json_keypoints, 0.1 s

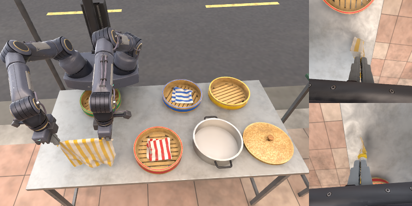R 636 -119 1041, 0 9 -100, -100 0 0, 2. L 635 100 1042, 0 -9 -100, 100 0 0, 2. Base. Camera 1112 280 1796, -65 3 -76, 7 100 -2
{"right": {"points": [635.8, -128.9, 1160.5, 646.6, -118.5, 1040.9, 624.8, -118.5, 1041.0]}, "left": {"points": [635.3, 110.7, 1161.1, 646.5, 100.4, 1041.6, 624.2, 100.4, 1041.5]}, "base": [0.0, 0.0, 0.000]}

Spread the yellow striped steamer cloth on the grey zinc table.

{"right": {"points": [636.1, -133.4, 1160.4, 646.1, -124.9, 1040.7, 626.1, -124.8, 1040.7]}, "left": {"points": [635.4, 113.8, 1160.9, 645.4, 105.1, 1041.2, 625.4, 105.1, 1041.3]}, "base": [-0.2, 0.1, 0.000]}
